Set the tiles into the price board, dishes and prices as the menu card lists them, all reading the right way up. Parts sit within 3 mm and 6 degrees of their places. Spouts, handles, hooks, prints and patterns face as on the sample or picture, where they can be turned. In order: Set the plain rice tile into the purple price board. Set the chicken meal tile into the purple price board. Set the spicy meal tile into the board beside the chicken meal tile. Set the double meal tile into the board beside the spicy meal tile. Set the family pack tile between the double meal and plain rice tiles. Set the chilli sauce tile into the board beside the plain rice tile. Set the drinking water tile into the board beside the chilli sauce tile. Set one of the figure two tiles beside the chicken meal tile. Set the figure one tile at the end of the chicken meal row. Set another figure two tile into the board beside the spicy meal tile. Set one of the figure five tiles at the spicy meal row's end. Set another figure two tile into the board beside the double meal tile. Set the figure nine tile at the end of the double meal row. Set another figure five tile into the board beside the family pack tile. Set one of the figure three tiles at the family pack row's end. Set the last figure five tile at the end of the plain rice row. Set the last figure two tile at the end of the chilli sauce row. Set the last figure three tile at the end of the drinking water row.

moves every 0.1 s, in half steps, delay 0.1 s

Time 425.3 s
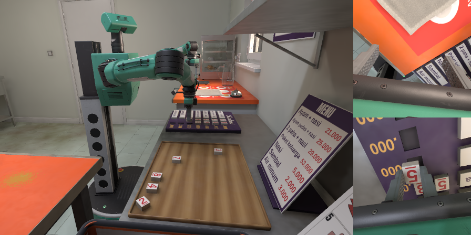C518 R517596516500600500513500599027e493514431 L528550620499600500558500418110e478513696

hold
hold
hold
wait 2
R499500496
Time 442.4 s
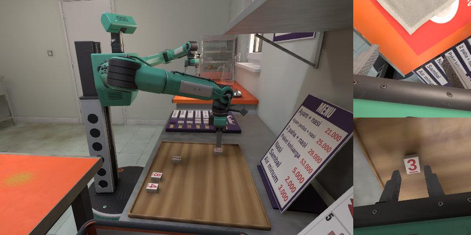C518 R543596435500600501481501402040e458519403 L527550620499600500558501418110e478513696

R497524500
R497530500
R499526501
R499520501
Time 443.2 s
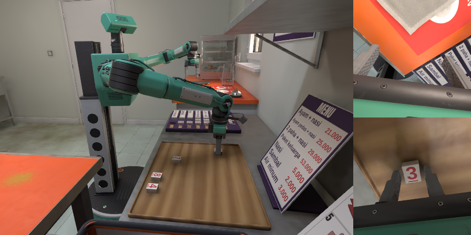C518 R543605435500600501481501402040e460521404 L527550620499600500558501418110e478513696

hold
R499498501500500500460
hold
hold
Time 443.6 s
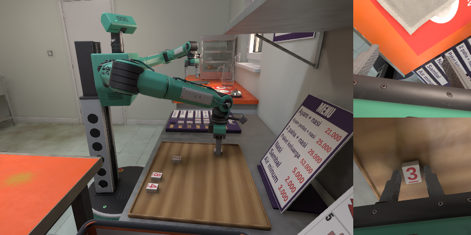C518 R543605435500600501481501402029e460521404 L527550620499600500558501418110e478513696

hold
hold
hold
R497488500
R496478501
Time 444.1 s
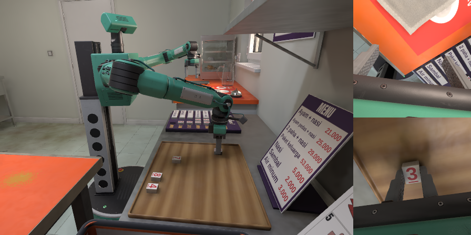C518 R543604435500600501481501402027e459521404 L528550620499600500558501418110e478513696

R497464503
R497456506
R490456515e497484500
R481460532
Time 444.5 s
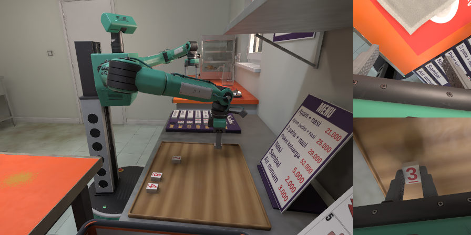C518 R543597436500600501481501402027e458520403 L527550620499600500558501418110e478513696

R467472556
R454486577500498500500
R442494593500496500500
R438498600e511492506
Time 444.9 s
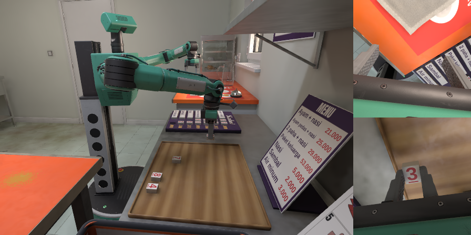C518 R533593452501600500482500402027e456518403 L527550620499600500558501418110e478513696

R436498604500496500500e522490512
R438498606e531492515
R436498604501496501500e538488519
R436498604e546486525
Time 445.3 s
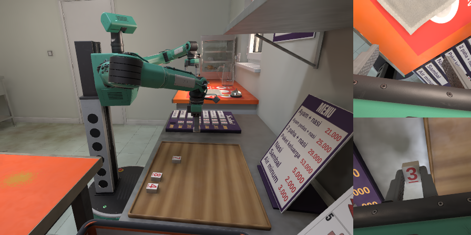C518 R520593475501600500485500401027e461516405 L528549620499600500558500418110e478513696

R436498604501496501500e554486531
R438498606e564486539
R438500606500496500500e574486549
R436504604500496500500e580486559
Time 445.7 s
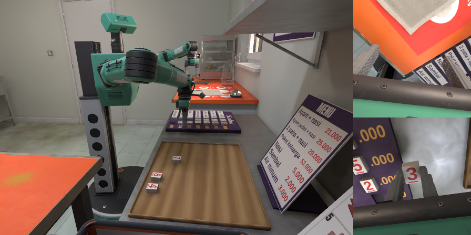C518 R508593494500600500487500401027e470513411 L527549620499600500558501418110e478513696

R439508599e580490564
R444510592503496500500e577494573
R456510572
R469508551
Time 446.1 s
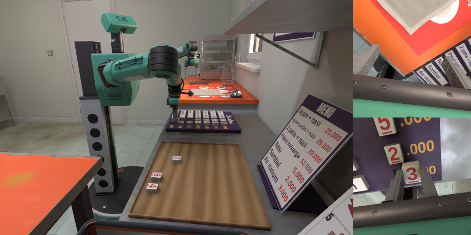C518 R495595516500600500490500401027e491511428 L528550620499600500558500418110e478513696

R482508528
R491506511
hold
R499500499
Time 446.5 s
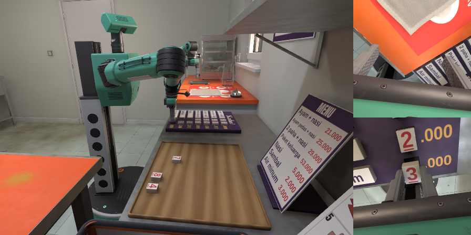C518 R492596520500600501490501401027e494512432 L528550620499600500558500418110e478513696

hold
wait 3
R499498499
R499500496
hold
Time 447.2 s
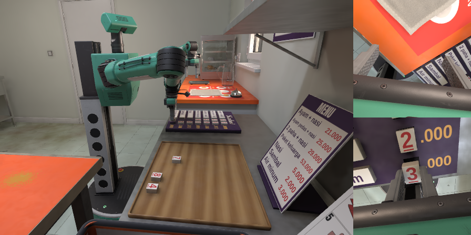C518 R493597520500600501490501401027e494512432 L527550620499600500558500418110e478513696

hold
R499498501
hold
R497504500
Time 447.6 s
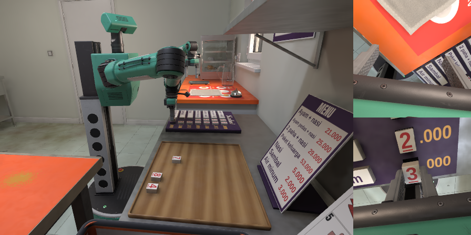C518 R493597520500600501490501401027e494512432 L527550620499600500558500418110e478513696

R497512500
R497518500
R499520501
R499516501
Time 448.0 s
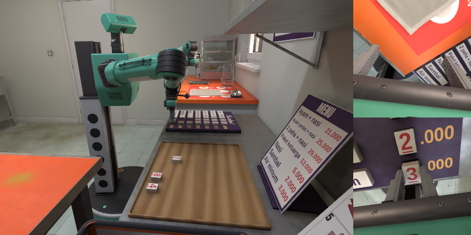C518 R492600520500600500490500401027e495514432 L527550620499600500558500418110e478513696

R499512499
R499508499
hold
hold
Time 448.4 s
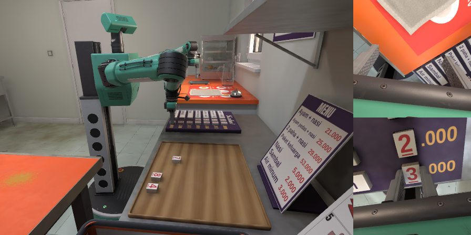C518 R493602520500600501490501401027e495516432 L527550620499600500558500418110e478513696

hold
R497500500500500500510
R497500500500500500507
hold
hold
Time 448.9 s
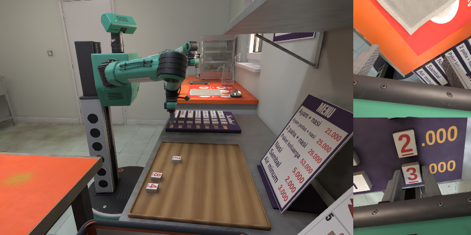C518 R492602520500600500490500401034e495516432 L527550620499600500558500418110e478513696

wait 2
R499488499
R499474499
R497456500
R499442499e487462495
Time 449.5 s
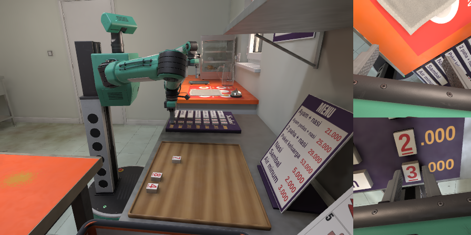C518 R492599520500600501490501401034e494513431 L528550620499600500558500418110e478513696

R503432489500502500500
R506428478500506500536
R510430458500514500500
R516436441500522500500
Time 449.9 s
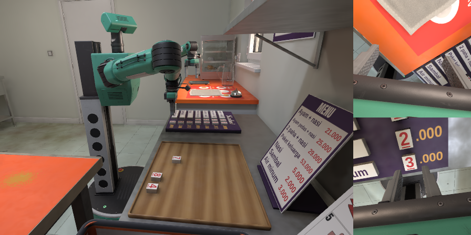C518 R494584516500600501486501401046e486505425 L527550620499600500558500418110e478513696

R518452428500528500500
R521468423500532500500e424506440
R521484420499534501500e428514447
R521494420499534501500e431522453
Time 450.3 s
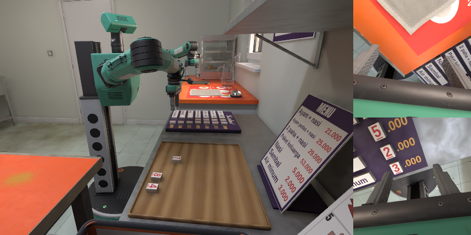C518 R498575501500600501465501406070e469506411 L527549620499600500558500418110e478513696

R519500424500532500500
R517500431499530499500
R513500447497524500500
R511498462499516499500
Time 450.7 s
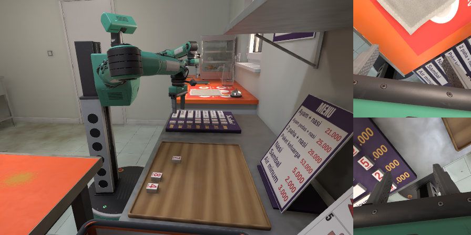C518 R502575485500600501444501417070e456512403 L527549620499600500558500418110e478513696

R505498479500508500500
hold
R499498499
R499498501499500499500
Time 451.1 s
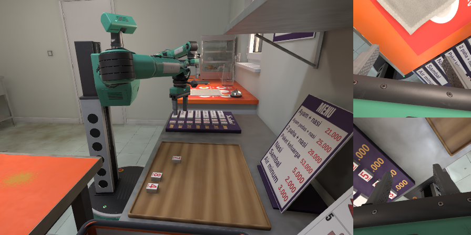C518 R503575481500600501440501420070e453513402 L527550620499600500558500418110e478513696

hold
hold
hold
hold
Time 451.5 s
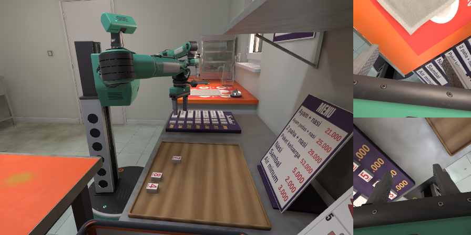C518 R504575481500600501440501420070e454513402 L527550620499600500558500418110e478513696

hold
hold
hold
hold
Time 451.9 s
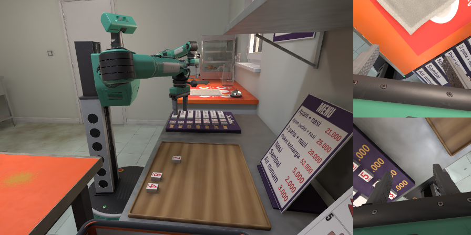C518 R504575481500600501440501420070e454513402 L527550620499600500558500418110e478513696

hold
hold
hold
hold
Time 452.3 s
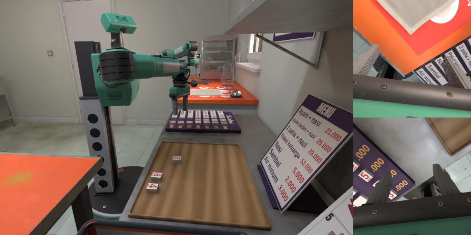C518 R504575481500600501440501420070e454513402 L527550620499600500558500418110e478513696

done
